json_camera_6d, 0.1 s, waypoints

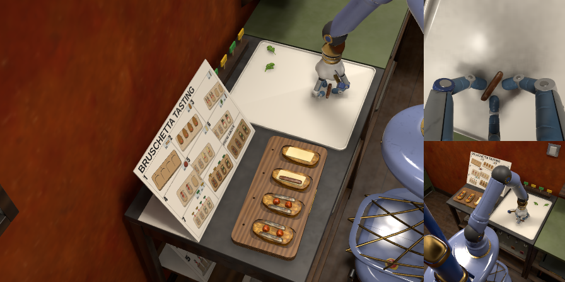R 381 -164 1762, 7 61 79, -95 -19 24, 29, tips 0 -23 132, 19 11 132, -20 11 132. Base. Camera 1309, -7 -62 -78
{"arm": {"position": [0.381, -0.164, 1.762], "rotation": [-0.296, 0.766, -0.571, -0.952, -0.191, 0.238], "gripper": 0.029, "thumb": [0.000, -0.023, 0.132], "index": [0.019, 0.011, 0.132], "middle": [-0.020, 0.011, 0.132]}, "base": [0.000, 0.000, 0.000]}

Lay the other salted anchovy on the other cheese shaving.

{"arm": {"position": [0.381, -0.163, 1.763], "rotation": [-0.286, 0.766, -0.576, -0.956, -0.186, 0.227], "gripper": 0.023, "thumb": [0.000, -0.018, 0.132], "index": [0.015, 0.008, 0.132], "middle": [-0.015, 0.009, 0.132]}, "base": [0.000, 0.000, -0.001]}
